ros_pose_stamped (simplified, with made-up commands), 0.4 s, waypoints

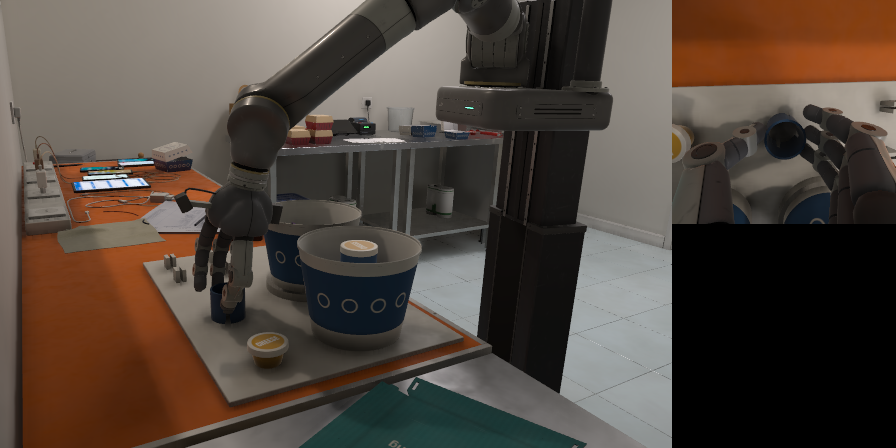R 693 281 60, 22 -5 -97, 14 -99 9, 50, tips 0 -36 175, 30 33 177, 0 37 178, -30 33 178. Base. Camera 759 1104 398, -28 -92 -27, -96 29 3
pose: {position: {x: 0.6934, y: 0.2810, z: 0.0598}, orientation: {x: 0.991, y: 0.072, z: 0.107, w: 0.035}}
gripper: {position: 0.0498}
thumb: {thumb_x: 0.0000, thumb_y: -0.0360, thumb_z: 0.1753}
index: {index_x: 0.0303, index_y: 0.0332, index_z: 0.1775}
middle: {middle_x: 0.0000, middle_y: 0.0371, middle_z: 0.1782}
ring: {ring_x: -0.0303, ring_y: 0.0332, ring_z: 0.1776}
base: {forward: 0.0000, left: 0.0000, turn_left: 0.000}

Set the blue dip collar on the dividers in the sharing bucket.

pose: {position: {x: 0.6933, y: 0.2812, z: 0.0702}, orientation: {x: 0.991, y: 0.072, z: 0.107, w: 0.035}}
gripper: {position: 0.0335}
thumb: {thumb_x: 0.0000, thumb_y: -0.0280, thumb_z: 0.1733}
index: {index_x: 0.0303, index_y: 0.0294, index_z: 0.1769}
middle: {middle_x: 0.0000, middle_y: 0.0281, middle_z: 0.1762}
ring: {ring_x: -0.0303, ring_y: 0.0292, ring_z: 0.1766}
base: {forward: -0.0002, left: 0.0000, turn_left: 0.000}
